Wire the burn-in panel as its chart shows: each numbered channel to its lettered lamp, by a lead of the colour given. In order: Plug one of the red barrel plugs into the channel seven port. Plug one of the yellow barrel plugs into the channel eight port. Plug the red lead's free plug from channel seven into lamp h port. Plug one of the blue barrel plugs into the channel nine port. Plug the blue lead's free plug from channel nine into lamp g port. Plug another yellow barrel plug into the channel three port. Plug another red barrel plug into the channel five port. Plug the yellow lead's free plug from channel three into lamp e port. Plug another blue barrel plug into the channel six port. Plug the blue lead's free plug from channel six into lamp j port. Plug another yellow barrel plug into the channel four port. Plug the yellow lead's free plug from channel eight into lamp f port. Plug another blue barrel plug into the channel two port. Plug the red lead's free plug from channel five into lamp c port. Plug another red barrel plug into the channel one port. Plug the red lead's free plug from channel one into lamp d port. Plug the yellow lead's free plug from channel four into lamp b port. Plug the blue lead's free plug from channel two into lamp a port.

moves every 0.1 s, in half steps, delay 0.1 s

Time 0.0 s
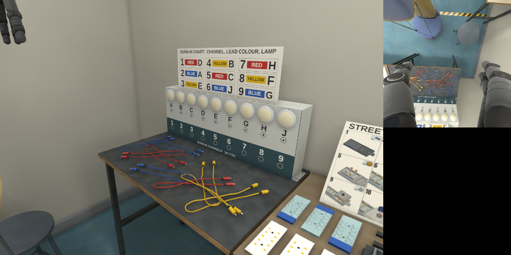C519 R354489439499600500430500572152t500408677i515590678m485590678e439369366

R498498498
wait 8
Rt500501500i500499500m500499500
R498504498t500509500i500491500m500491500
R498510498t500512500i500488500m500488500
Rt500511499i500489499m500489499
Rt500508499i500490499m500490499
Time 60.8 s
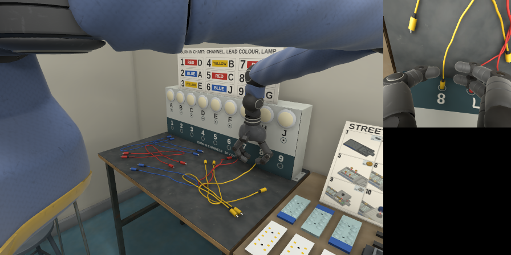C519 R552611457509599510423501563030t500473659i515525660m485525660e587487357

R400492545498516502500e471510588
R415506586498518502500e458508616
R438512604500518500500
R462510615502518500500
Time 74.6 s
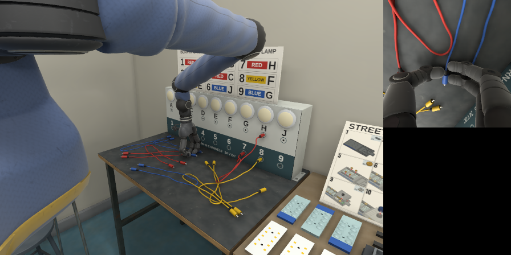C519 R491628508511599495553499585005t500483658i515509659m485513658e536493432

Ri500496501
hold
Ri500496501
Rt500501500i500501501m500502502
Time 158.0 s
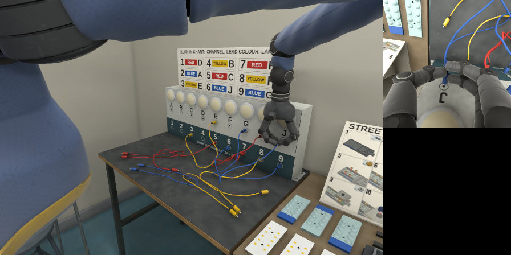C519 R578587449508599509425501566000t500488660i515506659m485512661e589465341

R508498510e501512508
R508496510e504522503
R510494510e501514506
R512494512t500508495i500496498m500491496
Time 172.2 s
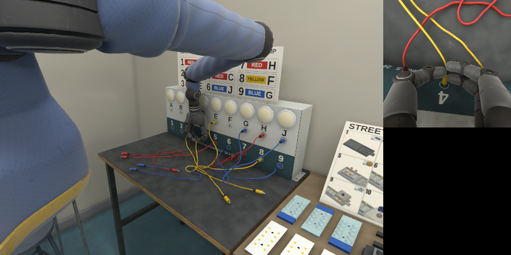C519 R501617528508599509422501562000t500488660i515507658m485511661e540495428

R512496512t500510494i500496498
Rt500511493i500495498m500488494
R502496502t500512492i500495497
R498496498t500513492i500494497m500486493
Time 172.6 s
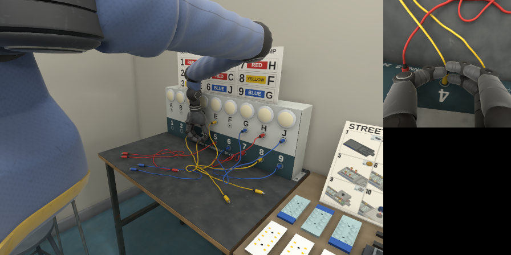C519 R502617529509599510422501562000t500488659i515506658m485511661e540495429

hold
hold
R500498500500500498500
R500500502t500516489i500492495m500483491
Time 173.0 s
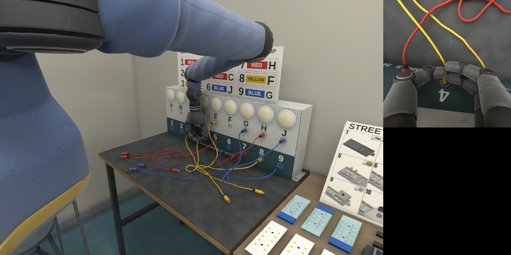C519 R502617529509599510422501562000t500488660i515505658m485512662e540495429

R503500505t500517488i500491494m500482490
R507498507
R508498510
hold
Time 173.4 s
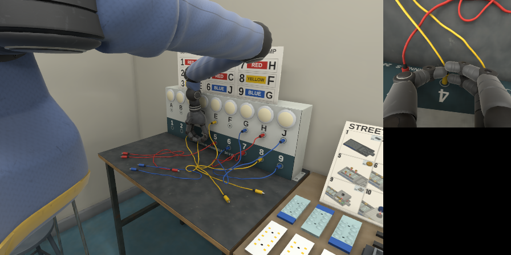C519 R502617529509599509422501562000t500488659i515504658m485511661e539495429

R505498505
R502498500
R500498500
hold
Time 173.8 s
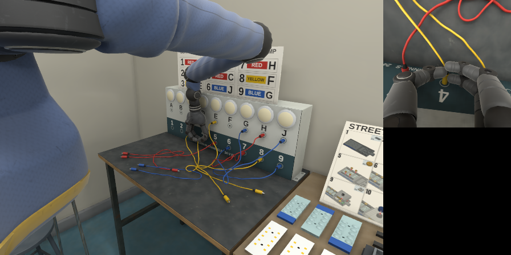C519 R502617529509599510422501563000t500488659i515504658m485511661e540495429

hold
Rt500515489i500494495m500484491
Rt500506494i500502499m500494495
Rt500495498i500511502m500504498
Rt500491499i500514502m500508499
Rt500490500i500513502m500508500
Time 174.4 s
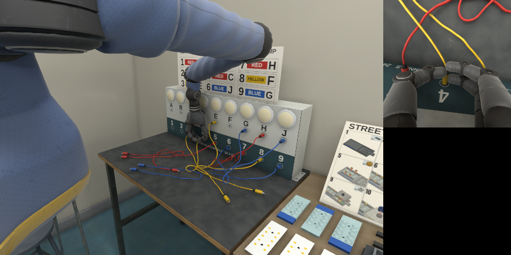C519 R502618529509599510422501562002t500487658i515510658m485513659e540495429

Rt500491502i500507501
Rt500496501m500502500
Rt500500501
R488492488t500495500i500507500m500506500
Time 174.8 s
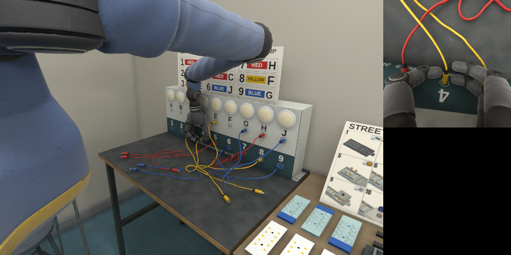C519 R502618529509599510422501562019t500477659i515519660m485519660e540495429

R471484472
R455466457e512482492
R445442445i500502500e516464489
R449420446500504500500m500501500e511434496
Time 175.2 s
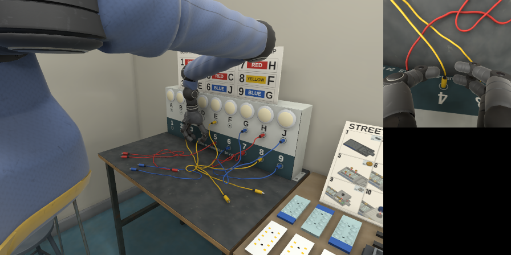C519 R494611521509599510422501562030t500473659i515526660m485525660e543491426

R460406454498514500500
R464418453498528502500
R457468437498548502500
R453510424498562502500
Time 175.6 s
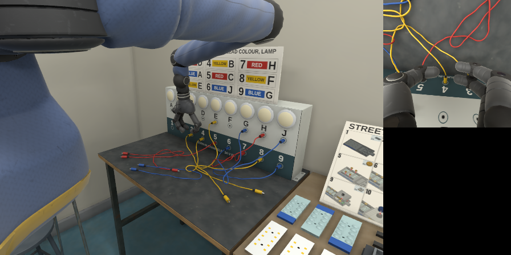C519 R487596512511599510432500573031t500472659i515526660m485525660e546482424

R455534416498568502500
R461540415500570502500
R465544412500572502500
R468548411498572502500
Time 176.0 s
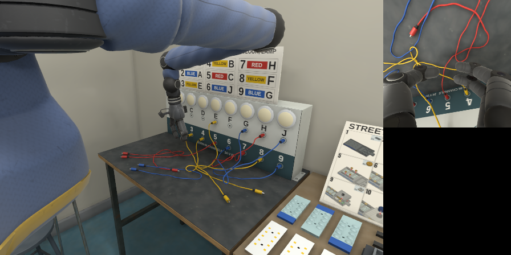C519 R478604494512599504477499597031t500472659i515526660m485525660e547491423

R468552411498568500500
R467550415500558500500e479424525
R473542428500544500500e479410527
R479532437500534500500e490452512
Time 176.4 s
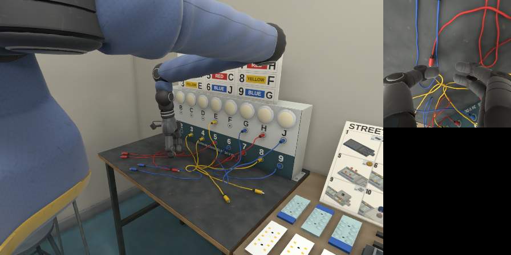C519 R472616475513599498525499597031t500472659i515526660m485526660e545487425

R486522457498518502500
R495508483
R499504494
hold
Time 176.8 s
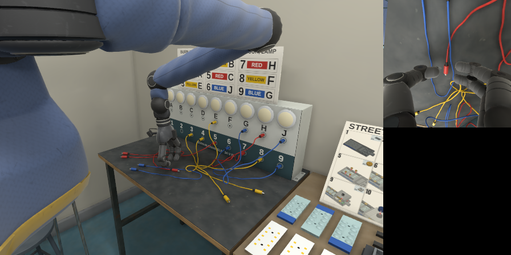C519 R470619469512599496533500594031t500472659i515526660m485525660e545488425

R496496499
hold
hold
R503496496
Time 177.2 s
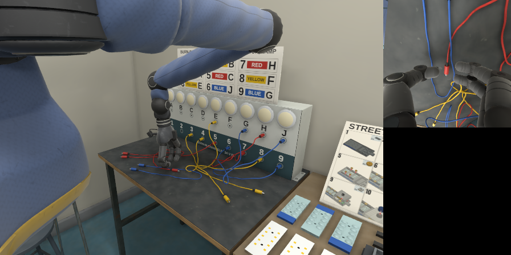C519 R470619469512599496533500594031t500472659i515526660m485525660e545488425

R521492488
R543486475500502500500
R570478462
R590472454500504500500e575476422
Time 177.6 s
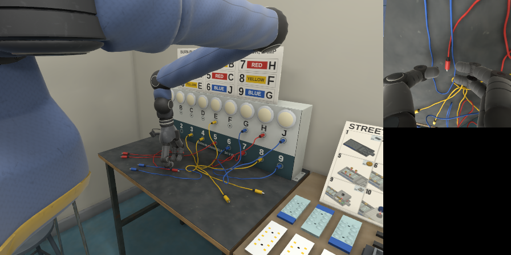C519 R479617464512599496534500594031t500472659i515526660m485525660e553486417

R601468450500506500500
R601468448500506500500
R602470446500506500500e572476397
R603468448500508500500e566472394
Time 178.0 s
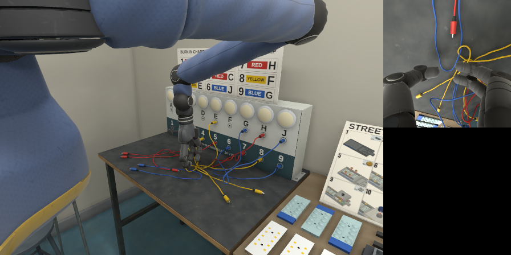C519 R499611455511599496537499593031t500472659i515526660m485525660e569480396

R604470446498508500500
R602470446498506500500
R601470448498506498500e549490391
R603470448498508498500e542484392
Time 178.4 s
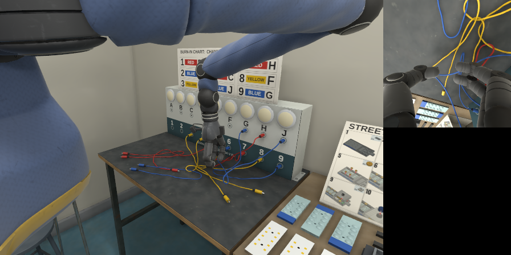C519 R522605443510599495542500591031t500472659i515526660m485525660e582476372

R603474448498506500500e537494391
R601486450500506500500e530502396
R581530456
R558566470500504498500
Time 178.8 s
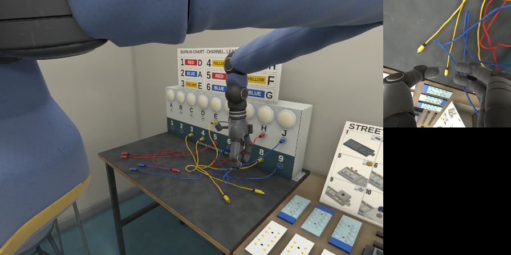C519 R545602433510599495546500589031t500472659i515526660m485526660e588477351

R536576482
R520564490
R510540492e500512502
R503518494e500504502
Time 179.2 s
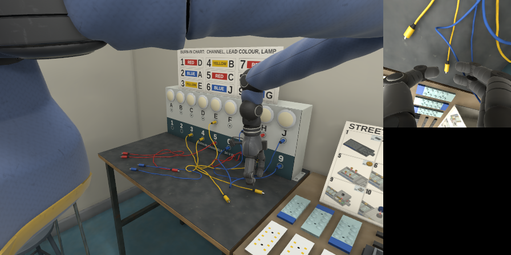C519 R553618429510599494547500588031t500472659i515526660m485526660e589482349

Re502508498
R498500498
hold
hold
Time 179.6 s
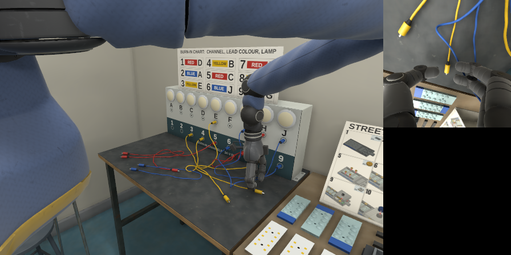C519 R553619428511599495547500588031t500472659i515526660m485526660e589483349

hold
hold
R496496499
hold
R496496499
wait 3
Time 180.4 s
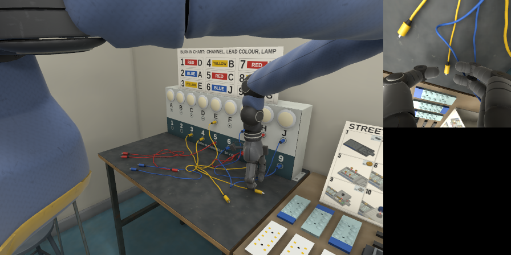C519 R553619429511599495547500588031t500472659i515526660m485526660e589483349

R509518494504502509500t500506500i500495500m500495500
R517538487509506518500
R515542484509504516500i500495500m500495500
R503532494t500503500i500496500m500496500
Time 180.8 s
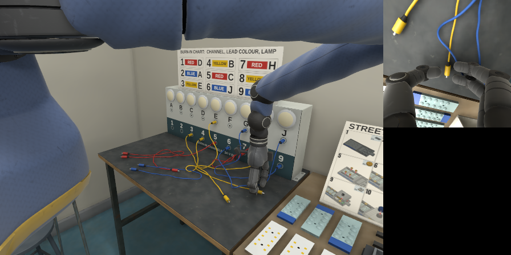C519 R556626427502600499549500587020t500478659i515521660m485521660e590487341

R487518506t500501499i500498499m500497499
R475504514t500501500i500499500m500498500e495502526
R469500515t500501499i500498500m500497499
R473498511498500498500t500505497i500495499m500494498
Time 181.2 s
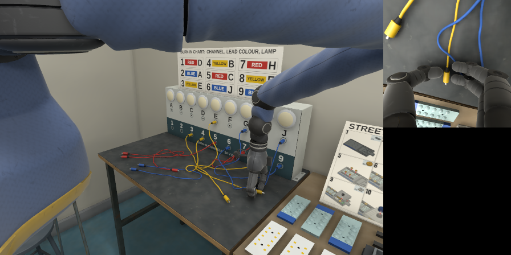C519 R552628430502600500549499587017t500479658i515519659m485520660e590487344

R490500500492500490500t500501499i500500501m500499499
R505498493487500483500t500499501m500500501
R508498491490500486500i500503502m500502502
hold
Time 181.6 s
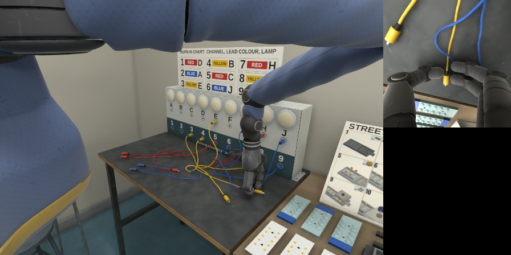C519 R552627430510599495549500587015t500480658i515517659m485518660e588487352

Rm500502501
Ri500503503
hold
R501506494i500503503
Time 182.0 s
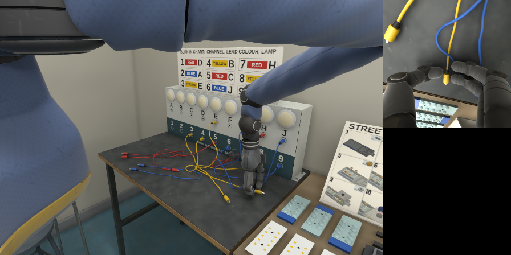C519 R552627430511599494549500587016t500479658i515518659m485519660e588487353

R501512492
R501512492
Rt500503500i500504503m500498500
R501510492t500505500i500503503m500495500
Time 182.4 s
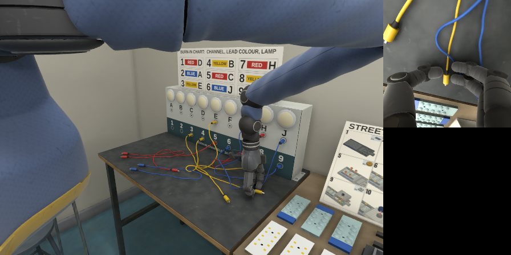C519 R552628430511599495549499587016t500480658i515518658m485519660e588487352

Rt500505500i500503503m500495500
Rt500504500i500503503m500495500
Rt500503500m500494499
Rt500503500
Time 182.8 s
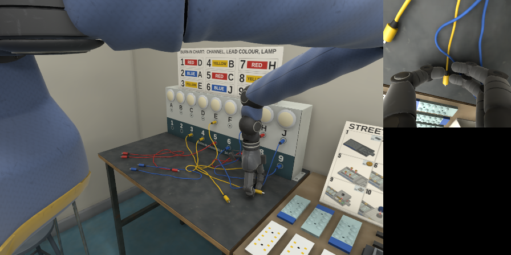C519 R552628430511599495549499587008t500485658i515518657m485514661e588487352

Rt500500499m500498499
R501508492t500504497i500498502m500495497
Rt500508494i500495500m500491495
Rt500510494i500493500m500490495
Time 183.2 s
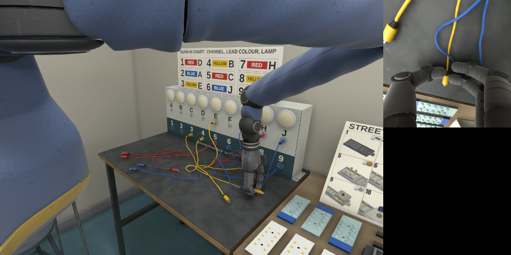C519 R552628430511599495549499587006t500487657i515517656m485513659e588487352

hold
R500500490t500509494
R500492490t500510494
R500482490m500490496
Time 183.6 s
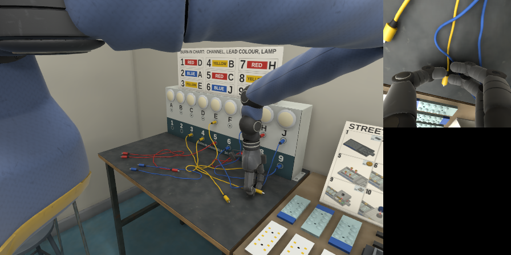C519 R553628429511599494549500587003t500487658i515514657m485512659e588487352

R497472493i500495499e500486498
R496468499
R498468502t500511494i500497499m500489496
R498478500
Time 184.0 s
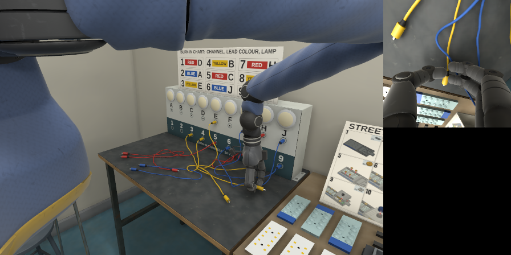C519 R553622429511599494549500587001t500488658i515511657m485512659e589484351

R498490498
Rt500511493i500497499m500487495
hold
R496494499
R491476494
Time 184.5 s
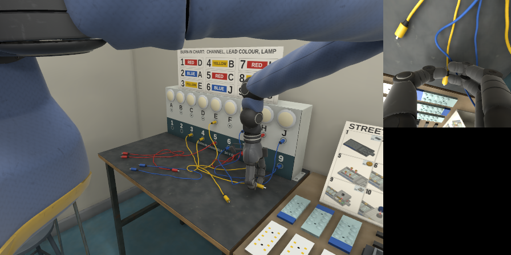C519 R552621429511599494549500587001t500488659i515511657m485512660e589484350

R483452491
R472422485
R459402478e505462474
R436406472498490500500
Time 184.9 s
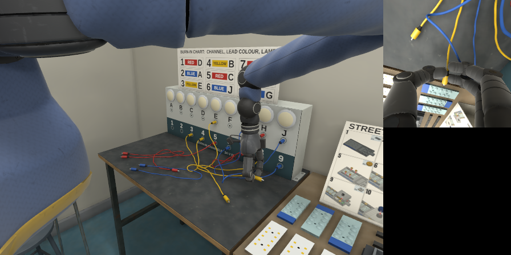C519 R547606426511599495549499587001t500488659i515511657m485512660e590478346

R411426473498474500500
R406442505498458500500
R414450547496448501500e478470583
R430460583496442501500e472466598
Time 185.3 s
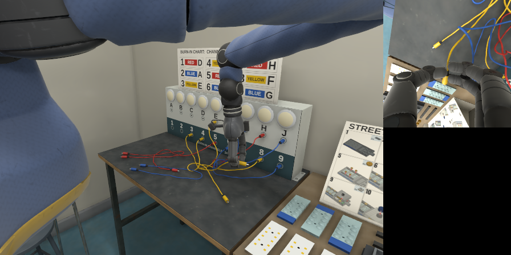C519 R528592430512599498518500598001t500488659i515511657m485512660e587472355

R445468600498438502500e469474592
R456476604498436502500e463462589
R462478605500434500500e460452584
R466478608500434500500e461464576
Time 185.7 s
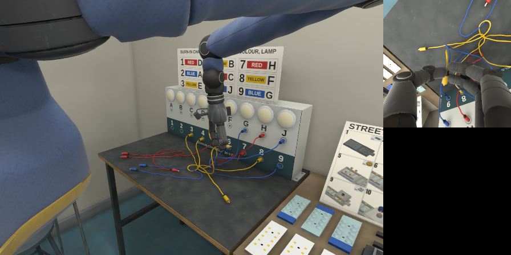C519 R520588450512599501476502597000t500488659i515510657m485512660e578463376

R468480608500436500500e465482567
R480488610502438500500e467490559
R493494613502442500500e467494555
R523500606500448500500e476500540
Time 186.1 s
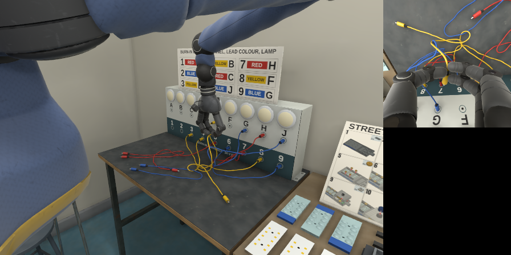C519 R515585474510599506435502576000t500488659i515510657m485512660e570459391

R552508593502456500500e492520519
R562508572502472500500e503530505
R553504553502488500500e501524506
R535500531e499514506
